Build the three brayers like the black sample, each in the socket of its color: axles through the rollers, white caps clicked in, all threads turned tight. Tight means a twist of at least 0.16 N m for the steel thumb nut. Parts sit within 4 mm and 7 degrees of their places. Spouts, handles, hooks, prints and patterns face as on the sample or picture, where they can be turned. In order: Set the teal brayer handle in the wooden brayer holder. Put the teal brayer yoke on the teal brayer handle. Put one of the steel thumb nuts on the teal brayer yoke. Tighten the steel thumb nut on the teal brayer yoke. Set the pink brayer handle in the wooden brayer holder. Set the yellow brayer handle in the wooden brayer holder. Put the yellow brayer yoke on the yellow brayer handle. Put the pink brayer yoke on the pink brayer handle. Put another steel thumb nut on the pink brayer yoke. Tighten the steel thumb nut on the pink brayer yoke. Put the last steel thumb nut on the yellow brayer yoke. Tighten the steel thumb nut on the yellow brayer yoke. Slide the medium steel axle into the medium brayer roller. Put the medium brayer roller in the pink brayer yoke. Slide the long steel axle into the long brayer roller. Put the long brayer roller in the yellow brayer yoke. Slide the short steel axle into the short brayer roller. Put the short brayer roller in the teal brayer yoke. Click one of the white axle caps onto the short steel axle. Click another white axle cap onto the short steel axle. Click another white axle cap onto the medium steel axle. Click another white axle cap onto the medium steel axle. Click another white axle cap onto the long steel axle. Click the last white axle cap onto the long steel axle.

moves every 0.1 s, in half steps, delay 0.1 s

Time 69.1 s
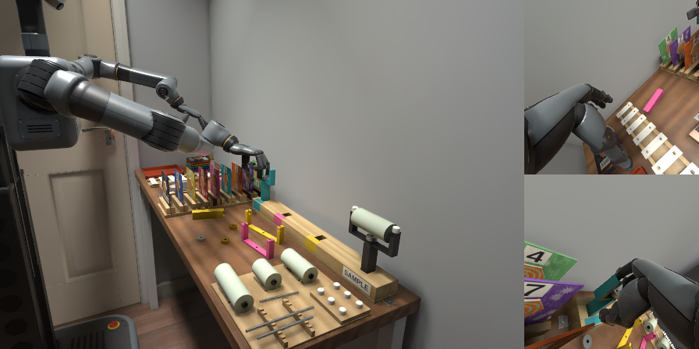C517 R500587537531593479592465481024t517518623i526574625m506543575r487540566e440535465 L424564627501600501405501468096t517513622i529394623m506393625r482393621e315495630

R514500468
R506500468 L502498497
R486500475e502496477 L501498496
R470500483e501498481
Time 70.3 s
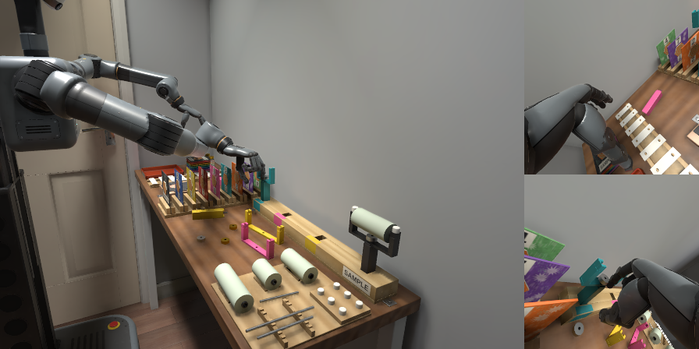C517 R495586534531593479591465478021t517518623i525568624m506543575r487540566e439536462 L425563625501600501405501469096t517513622i529394623m506393625r482393621e316495631

R532502538 L499506512
R529504511i500505501 L502504504
R518500476i500505501 L506498492
R514498453502500501500e506490465 L507494488
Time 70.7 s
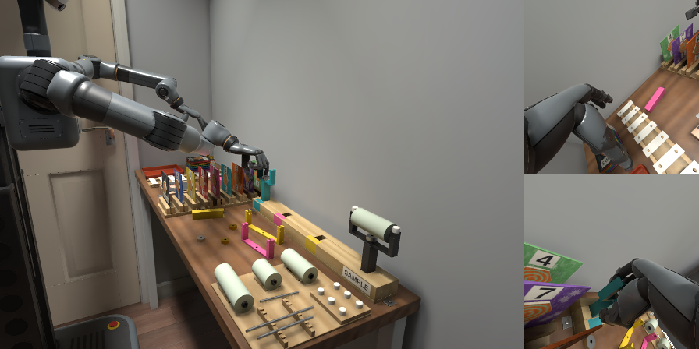C517 R500587539531593479592465481022t517518623i526571624m506543575r487540566e440535466 L424565628500600500405501468096t517513622i529394623m506393625r482393621e315495630

R513498458i500503501 L504496491
R506500468i500503501
R488502472498504499500i500502500
R474500468
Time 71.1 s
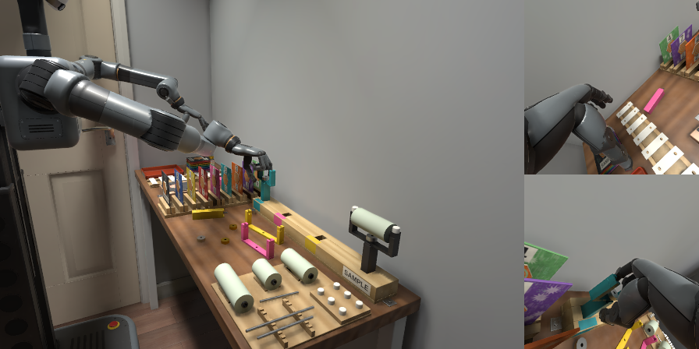C517 R501587535531593481592466483025t517518623i526577625m506543575r487540566e440534460 L425565628500600500405500468096t517513622i529394623m506393625r482393621e316495631

R468500462
R470500476i499490499
R475506507i499486499
R483504537i499489499 L495502506
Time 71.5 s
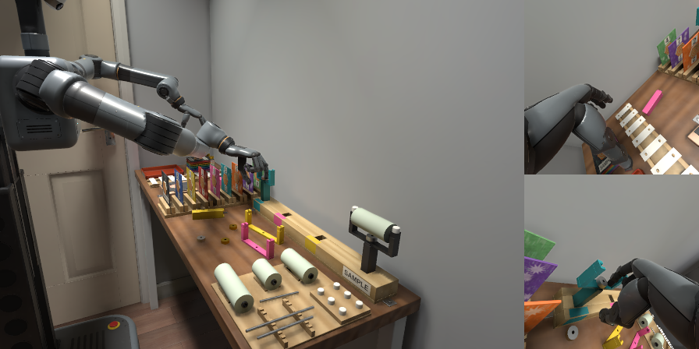C517 R496586529531593480592466480025t517518623i526575625m506543575r487540566e439535457 L425564625501600501405501469096t517513622i529394623m506393625r482393621e317495631

R486500547499500502500i500498500 L496504512
R493500537i500501501 L495502506
R512500524500498500500i500503501e502492524
R529500511i500502500 L498498499
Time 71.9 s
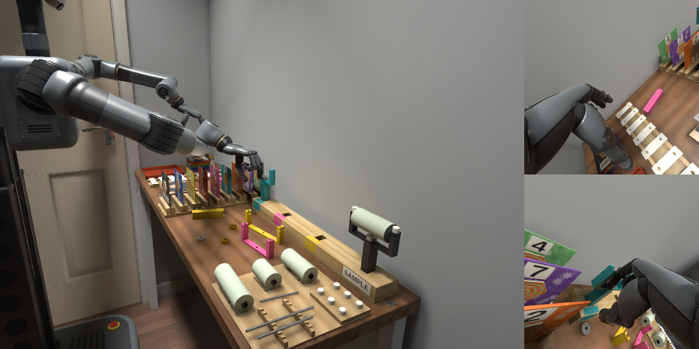C517 R495587537530593479592466481023t517518623i526573625m506543575r487540566e439536464 L424564627501600501405501468096t517513622i529394623m506393625r482393621e315495630

R532500514i500501500 L501498498
R525500513 L503500500
R514498505 L504500498
L501500498
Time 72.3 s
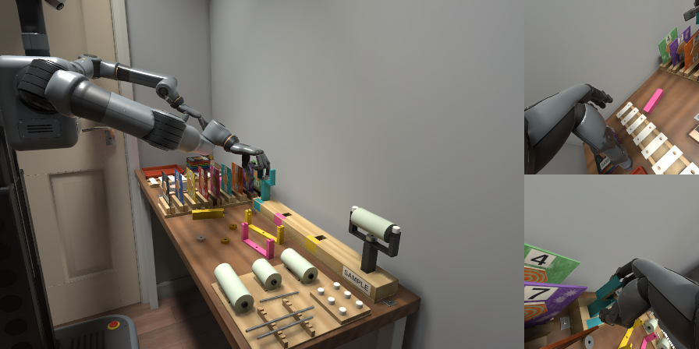C517 R500587540530593479592466481024t517518623i526574625m506543575r487540566e439535468 L424564627501600501405501468096t517513622i529394623m506393625r482393621e315495631

R500500497
hold
hold
R500494500
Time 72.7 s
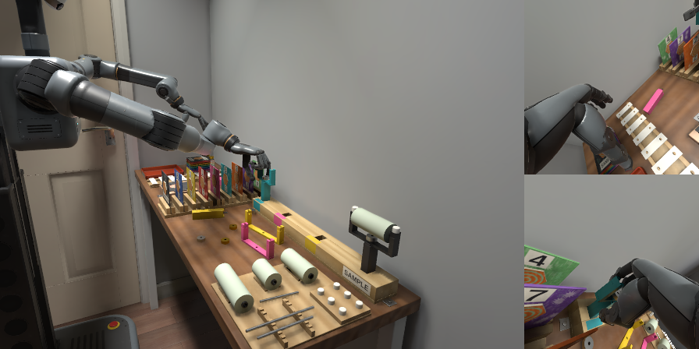C517 R500587540530593480592466481024t517518623i526574625m506543575r487540566e439535467 L424564627501600501405501468096t517513622i529394623m506393625r482393621e316495631

R500486500
R498474496
R495468494
R489462492
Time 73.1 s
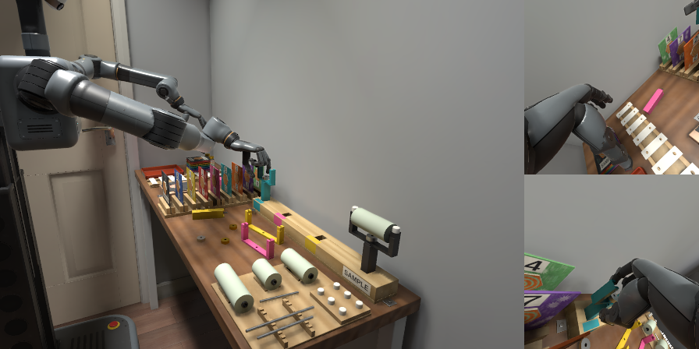C517 R500582539531593480592466481024t517518623i526574625m506543575r487540566e440533466 L424564627501600501405501468096t517513622i529394623m506393625r482393621e316495631

R483462490
R483472490
R486482492e504490488
R491492496e504492495
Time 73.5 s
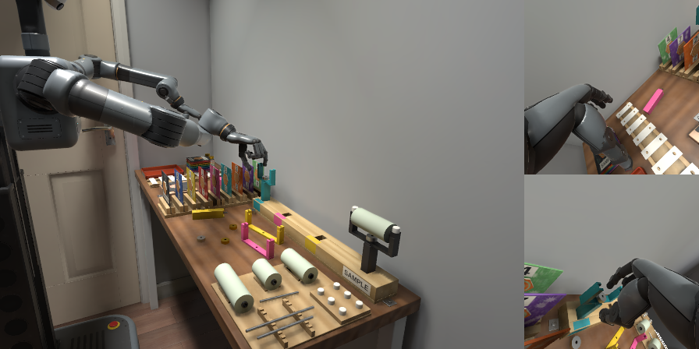C517 R497576537531593480592466481024t517518623i526574625m506543575r487540566e441531462 L424564627501600501405501468096t517513622i529394623m506393625r482393621e316495631

hold
hold
R501498498
hold
Rt500497501i500505501m500500504
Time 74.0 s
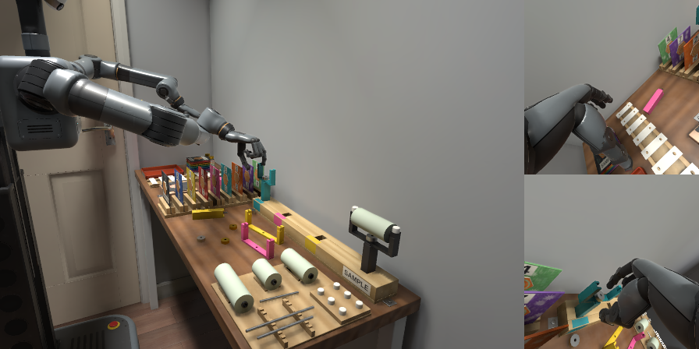C517 R496575537531593480592466481024t517518623i526574625m506543575r487540566e441531462 L424564627501600501405501468096t517513622i529394623m506393625r482393621e316495631

R500500500t500487502i501515502m500506523
Rt500477500i502525500m500529543
Rt500473498i502525498m500553544
Rt500480497i502517497m500553528
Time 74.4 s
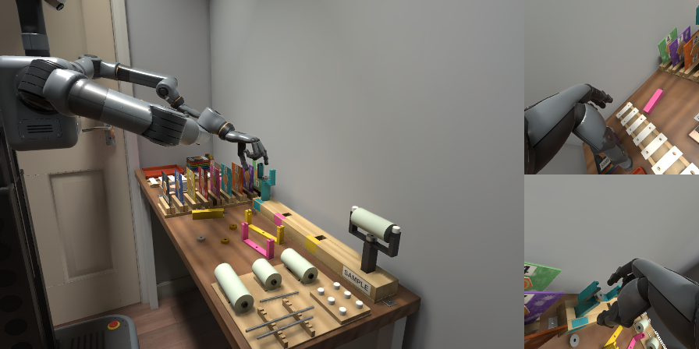C517 R496575537530593480592466481055t517503625i528593627m506556608r487540566e441531462 L424564627501600501405501468096t517513622i529394623m506393625r482393621e316495631

Ri501509497m500539508
Rm500519500
hold
hold
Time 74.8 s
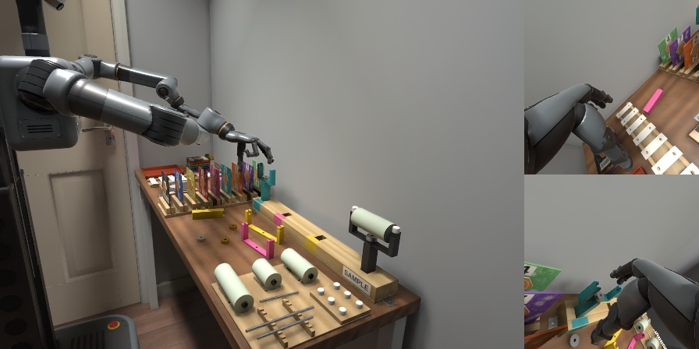C517 R496575537530593480592466481096t516488622i529603624m506605625r487540566e441531462 L424564627501600501405501468096t517513622i529394623m506393625r482393621e316495631

R501498498500494503500t500508502i500499500m500498500
R504498498501484506500t500513502i499495500m500492500
R506498495500472507500t500517501i499490500m500488500
R509498494497460510500i499493499m500488500
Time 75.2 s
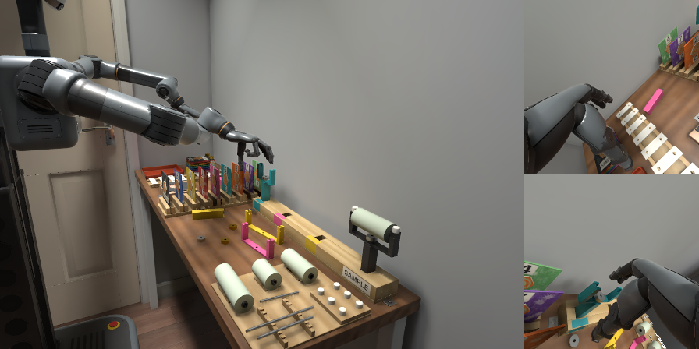C517 R497575537530594482594468489086t517497624i528596626m506602625r487540566e442530458 L424564627501600501405501468096t517513622i529394623m506393625r482393621e316495631

R512498494498452513500t500510500m500488500
R512498494499448514500t500507500i500495499m500488500e499472437
R514500495499448514500t500510500i499491499m500488500e496470440
R515500493498448516500t500507500i499490500m500490500e497468450
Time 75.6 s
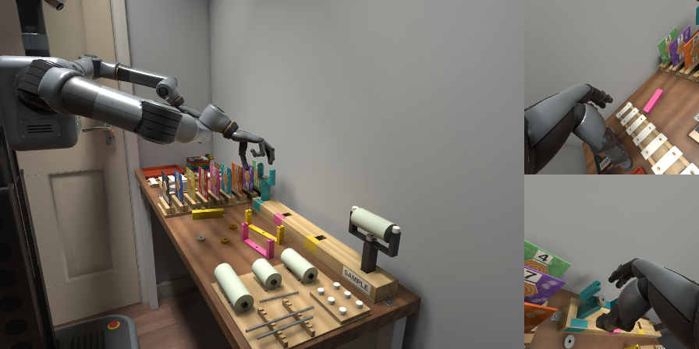C517 R499575536525596490595477523062t517509624i527589625m506587625r487540566e442524445 L424564627501600501405501468096t517513622i529394623m506393625r482393621e316495631

R515502493498448516500t500504500i499491500m500495500
R515502496500448517500t500502500m500497500
R515504496500448517500t501506499m500496499
R515504493499448514500t500500499m500499500
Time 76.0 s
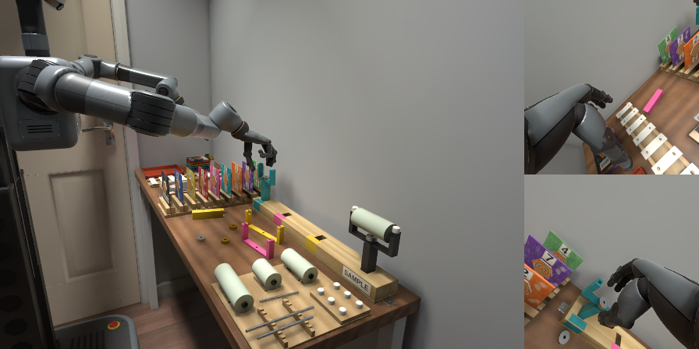C517 R502576535516599497581489558048t517515624i526578625m506579625r487540566e441519438 L424564627501600501405501468096t517513622i529394623m506393625r482393621e316495631

R515506493499448514500t500505499i500496499m500497499
R514506495499448514500t500498501i500500499m500501501
R511508498499450514500i500501500m500501500
R508508499498456513500
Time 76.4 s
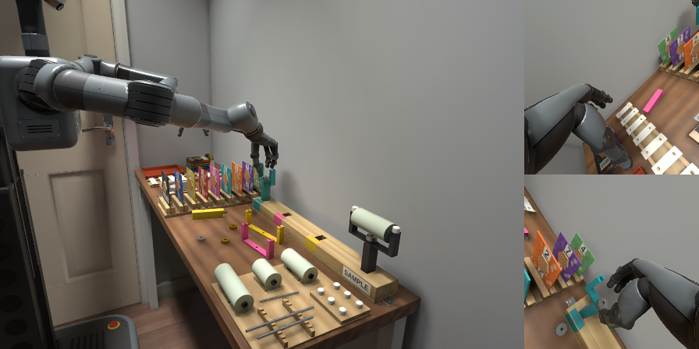C517 R505577534506600500554497584043t517517623i526576624m506577624r487540566e442514439 L424564627501600501405501468096t517513622i529394623m506393625r482393621e316495631

R504506501499466509500t500499500
R500504500500478507500
R498502499499488504500e501496508
hold
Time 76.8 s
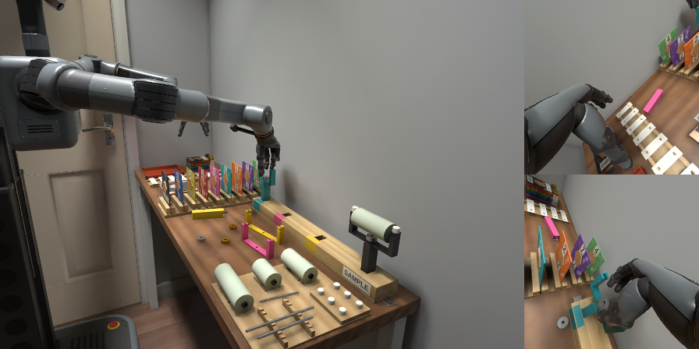C517 R505579534499600500535500594046t517516624i526578625m506578624r487540566e443514443 L424564627501600501405501468096t517513622i529394623m506393625r482393621e316495630

hold
hold
R500508500t500503500i500497500m500498500
R500516500t500505500i500495500m500495500
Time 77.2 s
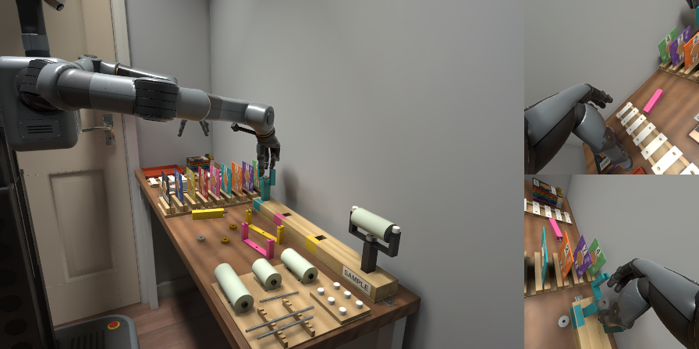C517 R505579534499600500534501594046t517516624i526578625m506578624r487540566e443514444 L424564627501600501405501468096t517513622i529394623m506393625r482393621e315495630

R498524499t500505500i500495500
R498528499t500505500i499495500m500495500
R500524500t500504500i499495500m500495500
R500516500t500504500i499495500m500495500
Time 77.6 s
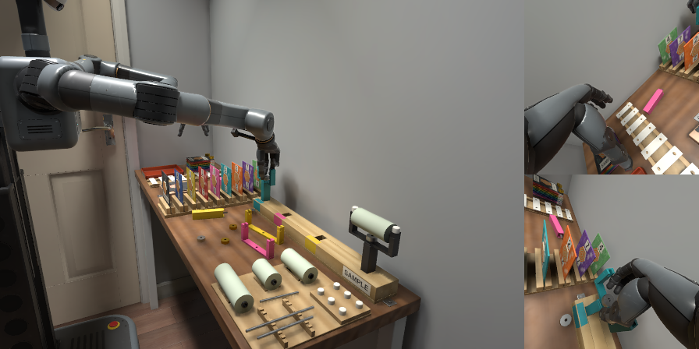C517 R505584534499600500534501594034t517522624i526572625m506572624r487540566e443516445 L424564627501600501405501468096t517513622i529394623m506393625r482393621e315495630

Rt500504500i499494500m500495500
Rt500504500i499494500m500495500
Rt500505500i499494500m500495500
Rt500505500i499494500m500495500
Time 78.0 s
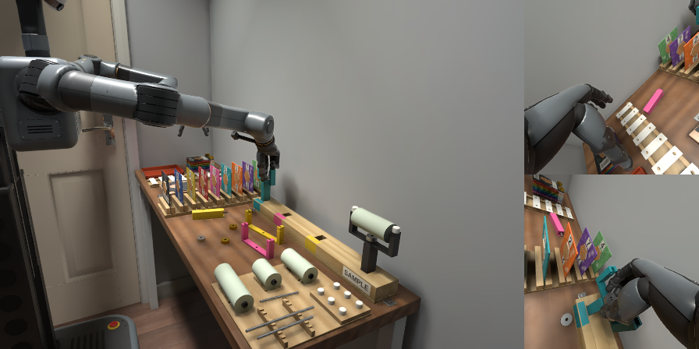C517 R505585534499600500534501594023t517526624i525565625m506566624r487540566e443517445 L424564627501600501405501468096t517513622i529394623m506393625r482393621e315495630

Rt500505500i499494500m500495500
Rt500501500i500498500m500499500
Rt501516495i499492497m500494497r500500499
Rt503532487i499485493m500487493r500500497
Rt505541480i498480491m500481490
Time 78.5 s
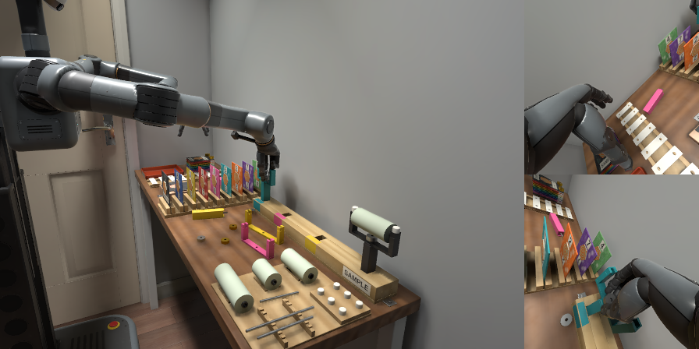C517 R505585534499600500534501594017t517529624i525561625m506564624r487540566e443517445 L424564627501600501405501468096t517513622i529394623m506393625r482393621e315495630

Rr500500497
Ri498480492m500480490r500500497
R501498498498502499500m500479490
R501500498498516499500r500500497
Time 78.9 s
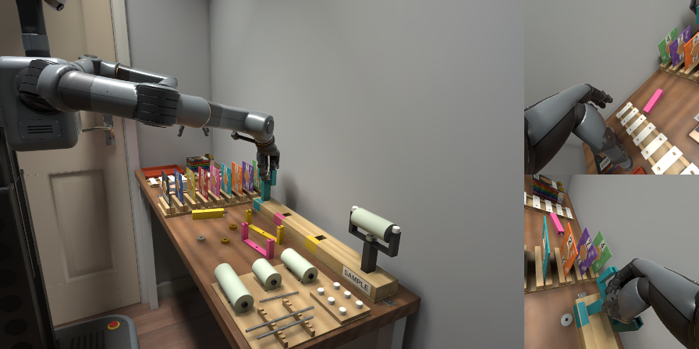C517 R505585534499600500534501594014t517531623i525560624m506564624r487540562e443516445 L424564627501600501405501468096t517513622i529394623m506393625r482393621e315495631

R500500500500530497500
R498500499500536497500r500500497
R500500500498538496500
R500500500498538496500
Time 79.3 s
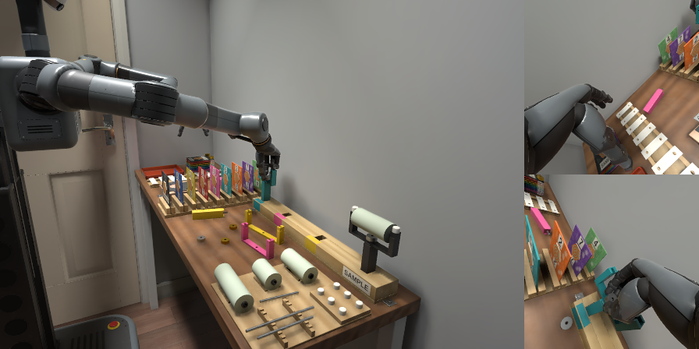C517 R505585534500600499553501585014t514531623i525559624m506565625r487540559e443516442 L424564627501600501405501468096t517513622i529394623m506393625r482393621e315495630

R500500500498536496500t510538481i499482492m500477488r500501499
R501500498497528498500
R501500498497520498500
R501500498498516499500t513538481i499484493r500501499
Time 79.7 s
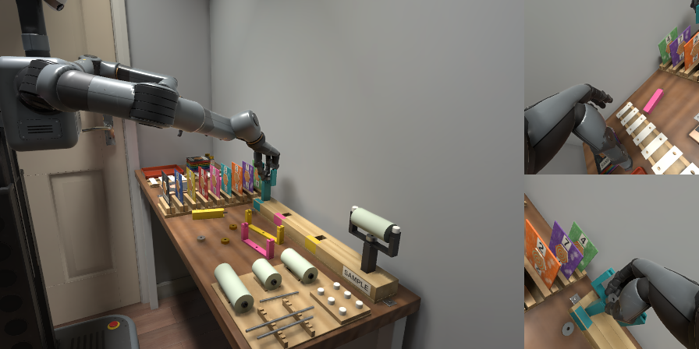C517 R505585535502600497571500571014t511531623i524558624m506565625r487541558e442517442 L424564627501600501405501468096t517513622i529394623m506393625r482393621e315495630

R501500498498514499500
R502500497498514499500t515538481m500476488r500501499
R501500496498514499500e500496503
R500500497497514500500
